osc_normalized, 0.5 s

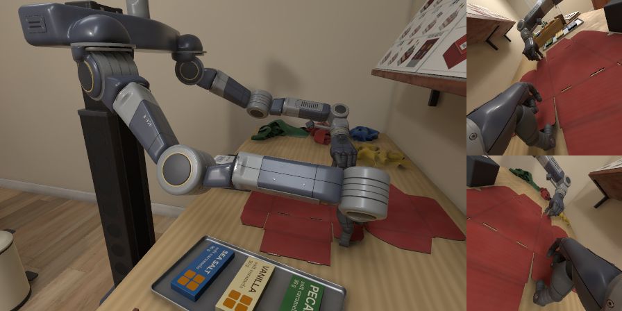R 626 -164 15, 4 23 -97, 15 96 23, 33, tips 15 13 108, 16 79 108, 6 44 74, -10 40 66, -22 39 60. L 631 150 15, 3 -23 -97, -11 97 -23, 33, tips 16 -13 108, 16 -79 108, 6 -43 75, -10 -40 66, -21 -39 60. Base. Camera 525 -714 378, -27 90 -34, 96 28 -1

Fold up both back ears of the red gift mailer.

[-0.002, 0.117, 0.199, -0.161, 0.022, -0.003, 0.42, 0.004, 0.012, -0.007, 0.000, 0.000, 0.000, 0.000, 0.000, 0.000, 0.000, 0.000, 0.000, 0.000, 0.000, 0.000, -0.008, -0.111, 0.199, 0.155, 0.014, -0.001, 0.42, -0.001, -0.013, -0.005, 0.000, 0.000, 0.000, 0.000, 0.000, 0.000, 0.000, 0.000, 0.000, 0.000, 0.000, 0.000, 0.000, 0.000, 0.000]
